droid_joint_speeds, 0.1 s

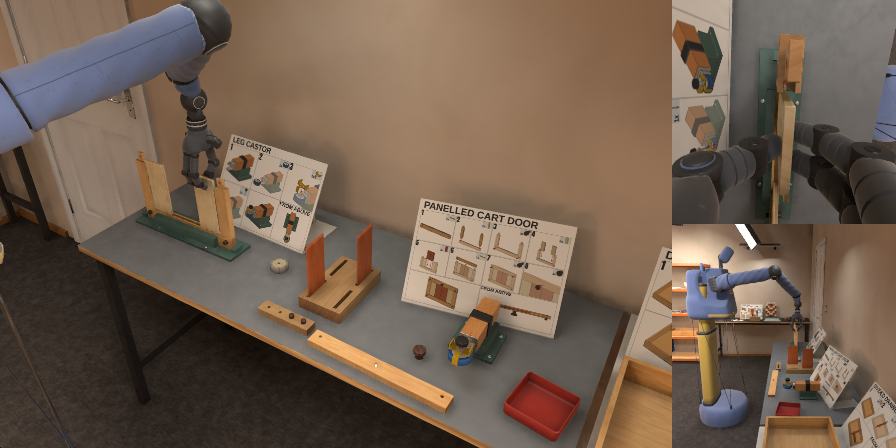R joints 103 18 -125 89 -61 15 -20, 815 -71 237, -5 -1 -100, -100 -2 5, 3, tips 0 -12 176, 15 13 178, -15 13 177. Torso joints 892. Base. Camera -260 -1311 1101, 69 48 -54, 56 -83 -2

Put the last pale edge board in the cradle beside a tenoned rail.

[-0.02, 0.00, 0.00, 0.00, 0.01, -0.02, 0.00, 1.00, 0.000, 0.000, 0.000, 0.000, 0.000, 0.000, 0.000, 0.000, 0.000, 0.000, 0.000, 0.000, 0.00]
